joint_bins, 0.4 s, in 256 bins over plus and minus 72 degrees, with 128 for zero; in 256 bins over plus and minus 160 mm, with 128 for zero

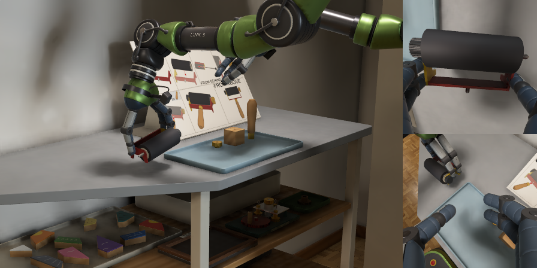R joints -22 10 93 52 -88 50, 548 107 205, 47 50 -72, 76 -65 5, 36, tips 0 -27 145, 12 26 147, -12 26 147. L joints 7 25 61 -27 -83 -93, 618 302 73, 2 -23 -97, -1 97 -23, 102, tips 0 58 145, 12 -60 147, -12 -60 147. Torso joints 748. Base. Camera -484 1368 473, 64 -73 -25, -75 -66 1

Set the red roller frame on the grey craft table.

126 131 127 115 117 110 73 128 128 128 128 128 128 128 128 128 125 134 110 109 136 138 176 128 128 128 128 128 128 128 128 128 128 128 128 128
